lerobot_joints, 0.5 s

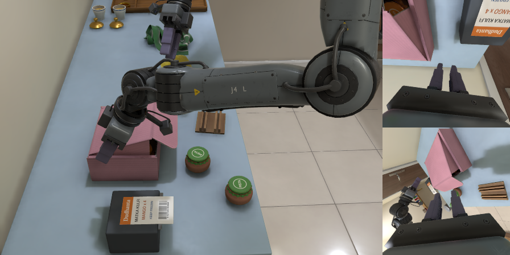R joints 59 45 -114 103 -10 -2 -33, 356 -57 240, 9 70 -71, -26 -67 -70, 26. L joints -12 24 -16 95 -7 -50 34, 433 284 162, 48 4 -87, -4 100 3, 20. Torso joints 748. Base. Camera 148 880 754, 12 -77 -63, -99 -16 1
{"right_j1.pos": 58.5, "right_j2.pos": 44.7, "right_j3.pos": -114.2, "right_j4.pos": 102.5, "right_j5.pos": -9.9, "right_j6.pos": -2.4, "right_j7.pos": -33.1, "right_grip.pos": 27, "left_j1.pos": -12.1, "left_j2.pos": 24.2, "left_j3.pos": -16.3, "left_j4.pos": 95.3, "left_j5.pos": -6.6, "left_j6.pos": -50.3, "left_j7.pos": 34.1, "left_grip.pos": 21, "t1.pos": 748.0, "forward.pos": 0.0, "left.pos": 0.0, "turn_left.pos": 0.0}

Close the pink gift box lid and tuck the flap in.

{"right_j1.pos": 52.5, "right_j2.pos": 41.5, "right_j3.pos": -119.3, "right_j4.pos": 90.6, "right_j5.pos": 4.5, "right_j6.pos": 10.7, "right_j7.pos": -63.8, "right_grip.pos": 27, "left_j1.pos": -12.1, "left_j2.pos": 24.2, "left_j3.pos": -16.3, "left_j4.pos": 95.3, "left_j5.pos": -6.5, "left_j6.pos": -50.3, "left_j7.pos": 34.1, "left_grip.pos": 21, "t1.pos": 747.9, "forward.pos": 0.0, "left.pos": 0.1, "turn_left.pos": 0.0}
